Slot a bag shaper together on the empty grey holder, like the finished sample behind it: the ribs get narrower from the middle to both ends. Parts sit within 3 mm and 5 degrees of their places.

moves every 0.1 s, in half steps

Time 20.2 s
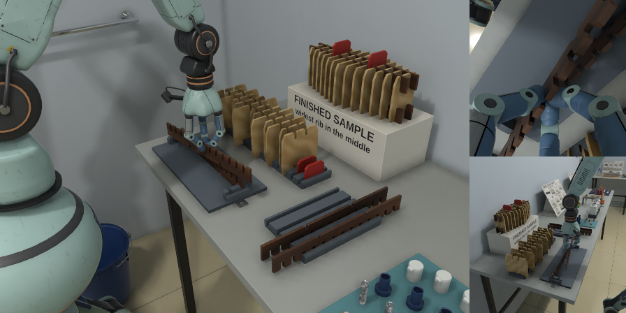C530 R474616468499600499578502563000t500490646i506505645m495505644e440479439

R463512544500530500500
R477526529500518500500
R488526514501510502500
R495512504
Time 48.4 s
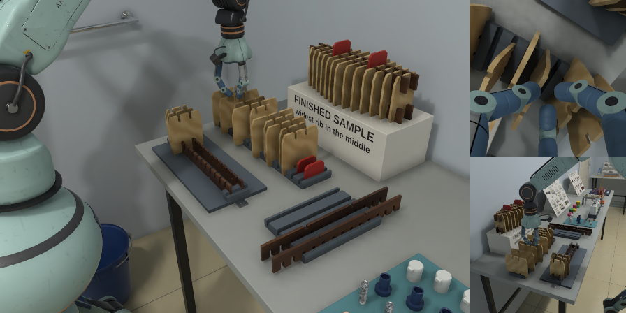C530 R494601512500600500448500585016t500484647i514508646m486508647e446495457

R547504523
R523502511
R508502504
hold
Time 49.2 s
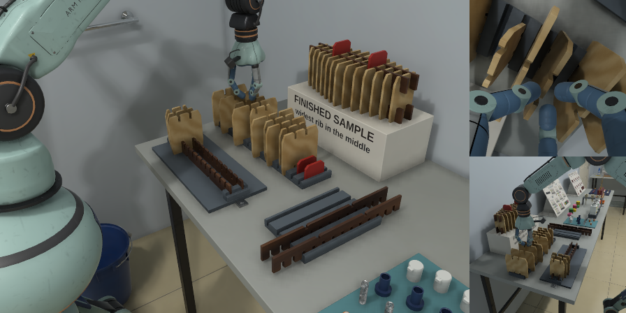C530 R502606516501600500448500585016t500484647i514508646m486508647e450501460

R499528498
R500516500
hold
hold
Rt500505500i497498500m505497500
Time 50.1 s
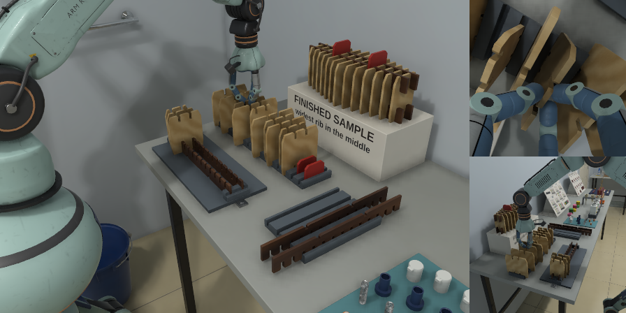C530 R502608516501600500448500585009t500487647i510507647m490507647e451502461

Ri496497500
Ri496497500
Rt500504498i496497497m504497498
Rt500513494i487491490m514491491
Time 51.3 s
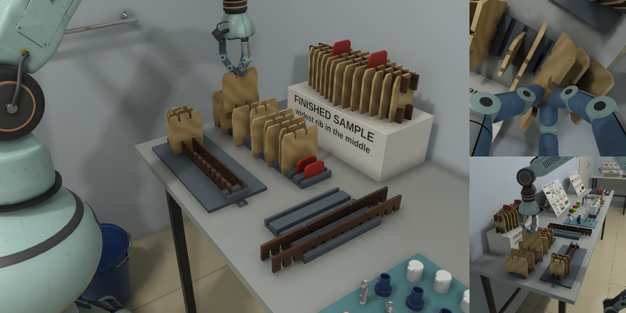C530 R495584512501600500448500585001t500488646i505504645m494504644e443489453

R441430464497500500500
R428452453
R417476447
R411496443
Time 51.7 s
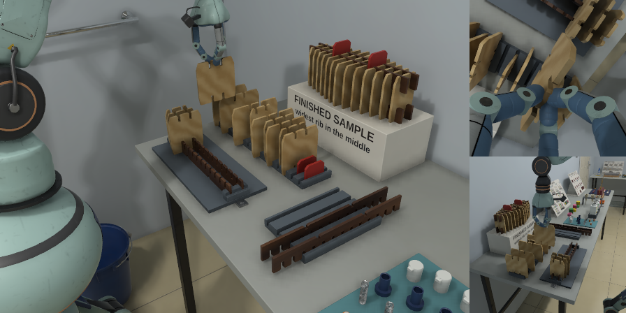C530 R479575502502600500448501585001t500488646i505504645m494504644e431476442

R415520446497500500500
R424542451
R444568464
R463586477
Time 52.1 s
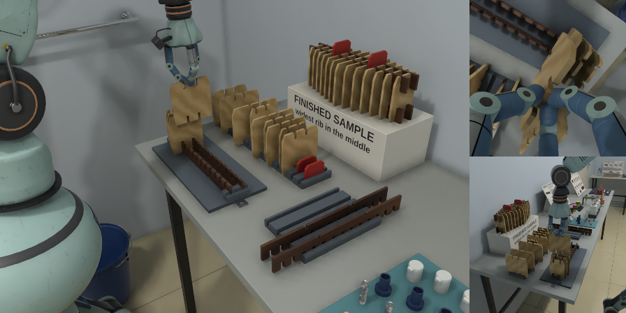C530 R464586492503600499448502585001t500488646i505504645m494504644e424471436

R478580487
R487558492
R495528496
R499508498
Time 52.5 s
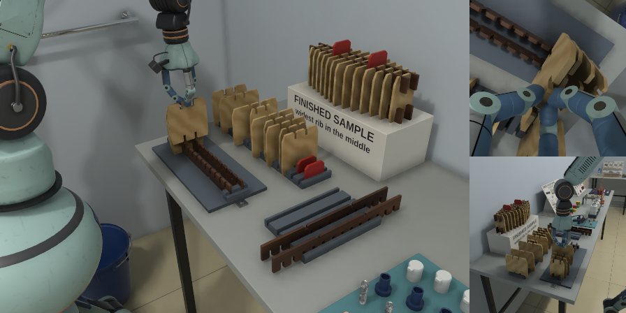C530 R462597491502600499448502585001t500488646i505504645m494504644e426474440

hold
hold
R500514500500498500500
R500528500502498499500
R500532500
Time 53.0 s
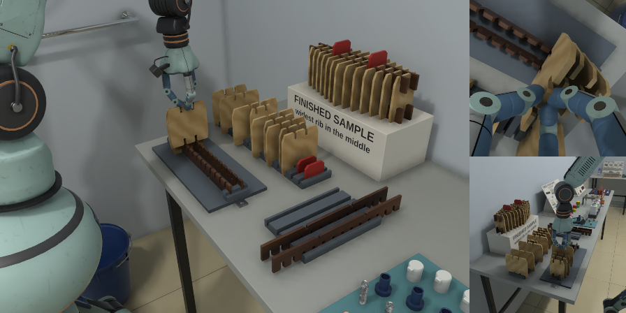C530 R462600491502600499447502585001t500488646i505504645m494504644e427475442

R500526500
R500524500
R500520500
R500516500501500502500
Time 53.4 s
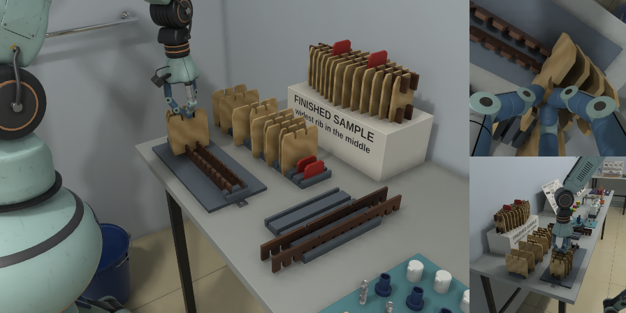C530 R462605491503600499447502585001t500488646i505504645m494504644e429477444

R499512498
R500506497
hold
hold
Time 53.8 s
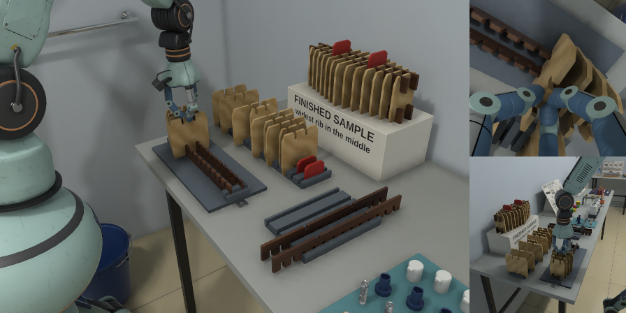C530 R462607491502600500447501585001t500488646i505504645m494504644e430477445

hold
Rt500510495i488492492m512493493
Rt500499500i499500500m501500500
Rt500498500i502501500m498501500
Rt500497500i503502500m497502500
Rt500498499i502501499m498501499
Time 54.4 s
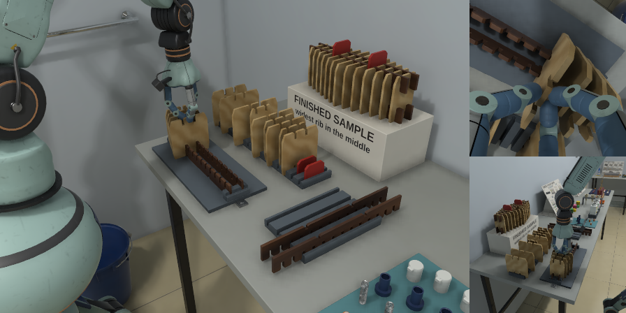C530 R462607491502600500447501585008t500484646i507506645m491506645e430477445

hold
Rt500501500i504502500m498501500
Ri505502501m496501501
R501484504t500500501i505502502m496501502
R503456508
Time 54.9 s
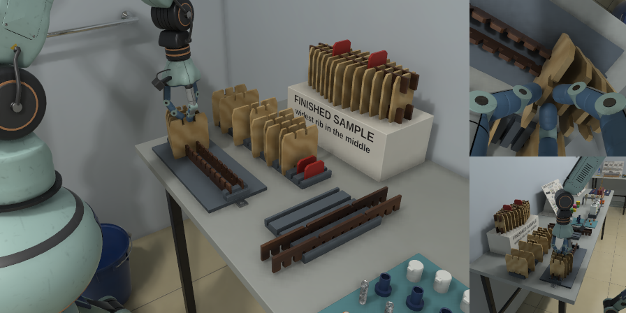C530 R462606491502600500447501585013t500485646i512508646m488507645e430477444

R514452529m498501501
R533474565i501500500
R546498590501500502500i501500500
R552508598
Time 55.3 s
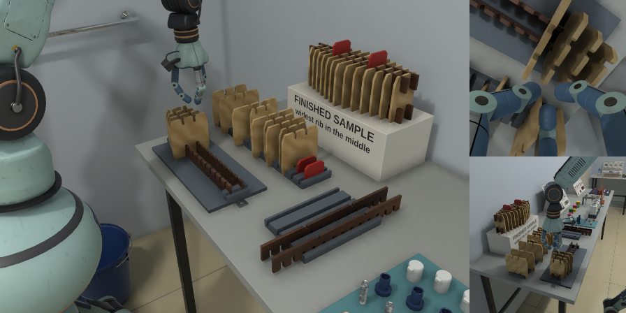C530 R468599503501600500447501585016t500484647i513508647m486508646e431480448

R552508598i501500500
R551506597
R549506598
R551508599
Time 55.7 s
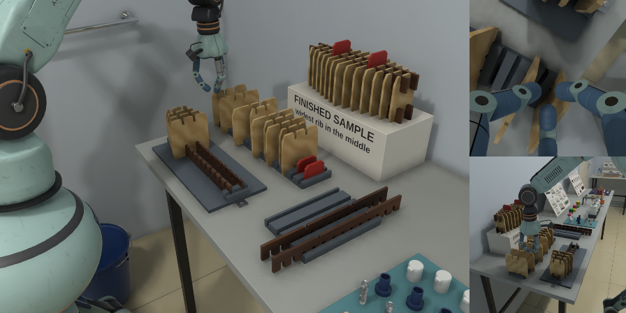C530 R478600522501600500447501585016t500484647i514508647m486508646e439494462

R544508587501502502500
R535506568
R522504543
R509502518
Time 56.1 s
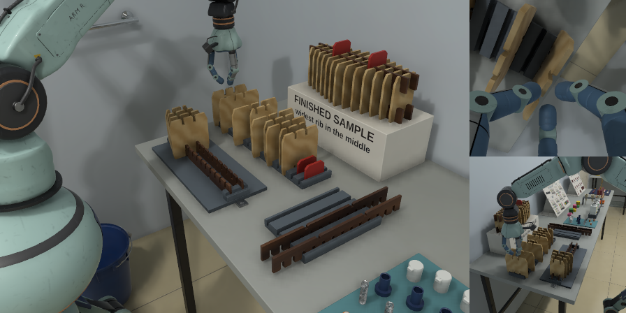C530 R487602540500600500448500585017t500484647i514508647m486508646e444508471

R502500503
hold
hold
hold
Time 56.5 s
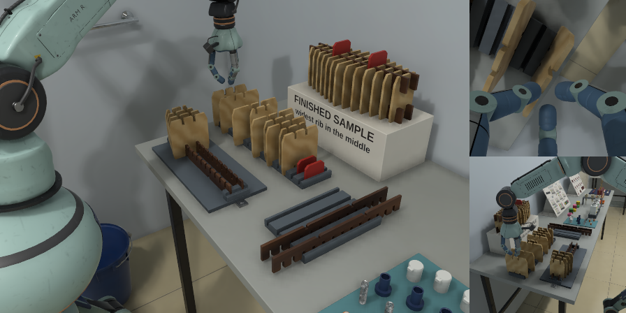C530 R488602540500600500448500585017t500484647i514508647m486508646e444509471

R500514500
R500526500
R500530500
R500526500
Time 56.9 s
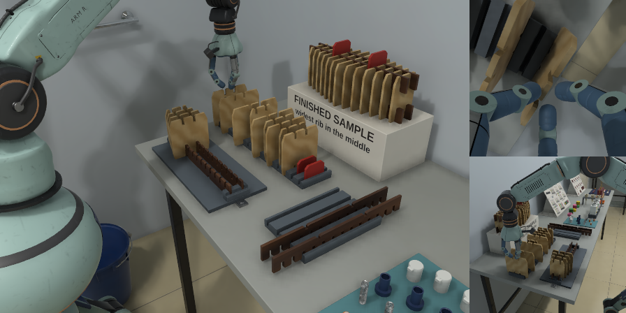C530 R488606540500600500448500585017t500484647i514508647m486508646e444510472

R499518498
hold
hold
hold
Rt500505500i496497500m504498500
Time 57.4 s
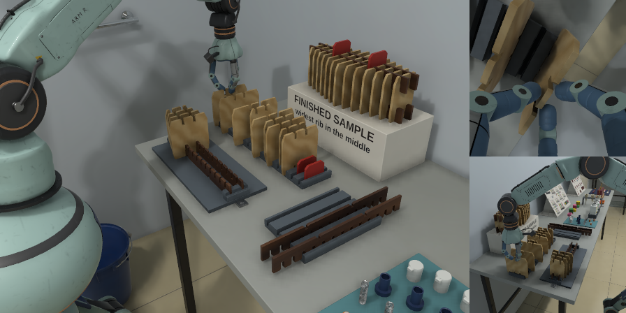C530 R487608540500600500448500585017t500484647i514508647m486508646e445511472

hold
Rt500505500i495497500m504498500
Rt500500499i499500500m505497500
Rt500500499
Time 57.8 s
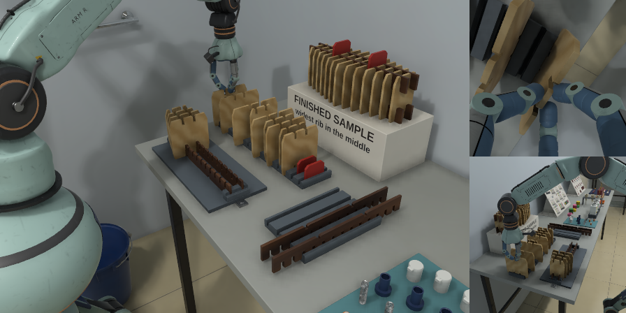C530 R487608540500600500448500585010t500487647i511507647m489507647e445511472

Rm505496499
Rt500504498i495496497m505496497
Rt500513494i485491491m513491491
Rt500520489i477486483m521486483
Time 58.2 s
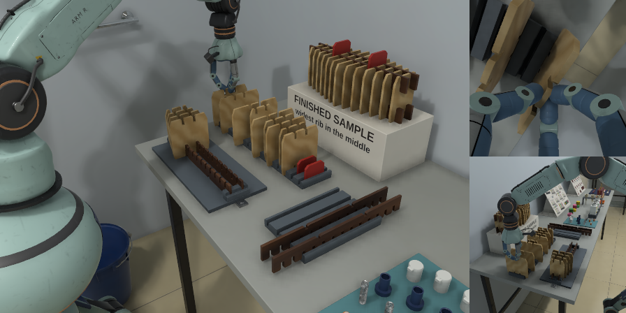C530 R487608540500600500448500585005t500487647i509506646m494505646e445511472

Rt500522487i478486483m522485481
R500482500i478486483
R497452500m521485482
R488424494m523485481
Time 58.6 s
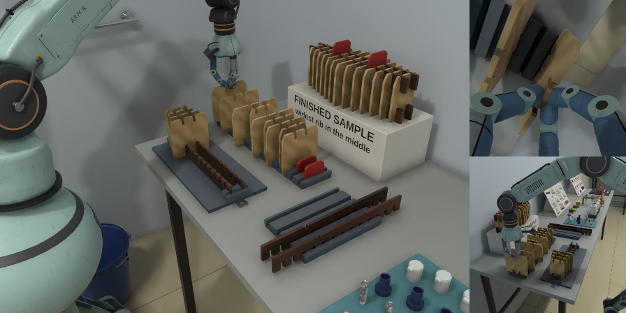C530 R488606540500600500448500585001t500488646i505504644m495504645e444509471

R477408485
R467402475499500498500
R464404467
R464418452
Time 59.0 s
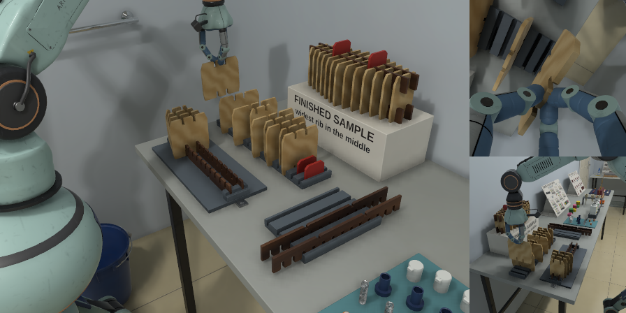C530 R481583535501600501448500585001t500488646i505504644m495504645e437495464

R468442426
R473468406497500500500
R476486393
R480498391
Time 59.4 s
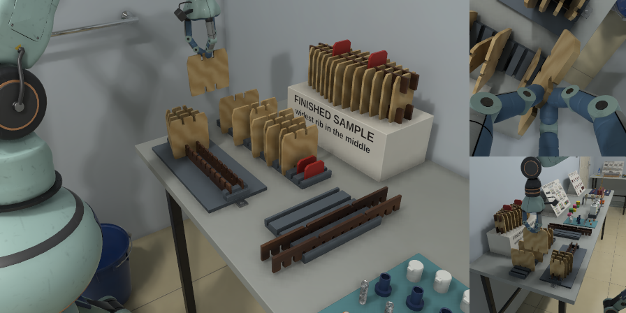C530 R475575519502600500448501585001t500488646i505504644m495504645e430479448

R481500393
R480510395496500501500
R478528402
R479554424
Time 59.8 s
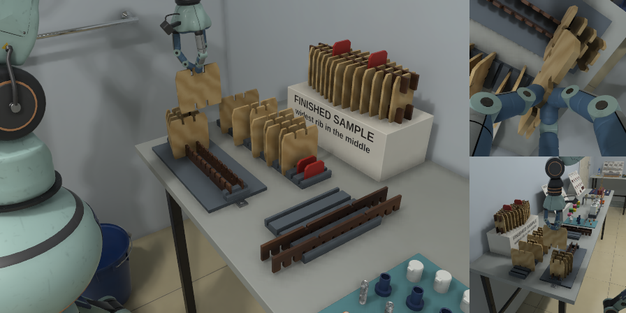C530 R470578493502600499448502585001t500488646i505504644m495504645e424470434

R477580452
R481586474
R485572489
R490546493
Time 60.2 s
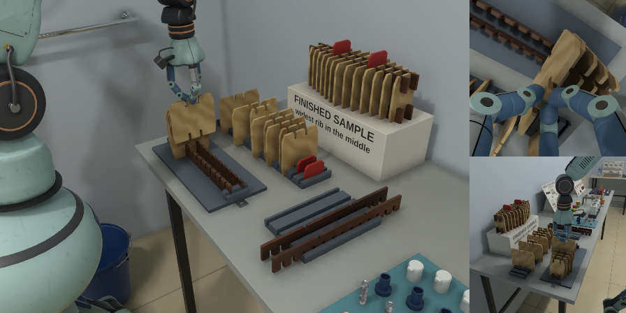C530 R466595486502600498448502585001t500488646i505504644m495504645e426472437

R495518496
hold
hold
R500514500500498500500
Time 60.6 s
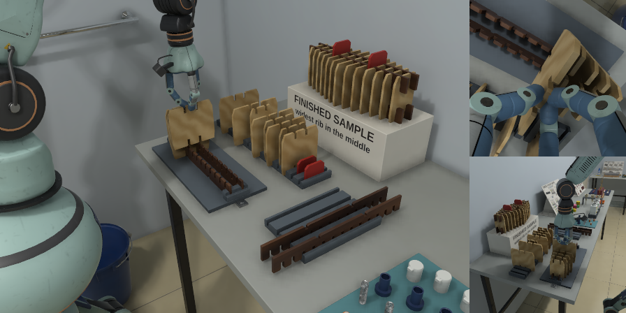C530 R465597486502600498448502585001t500488646i505504644m495504645e427473438

R498528501
R500530503
R500526500
R500522500
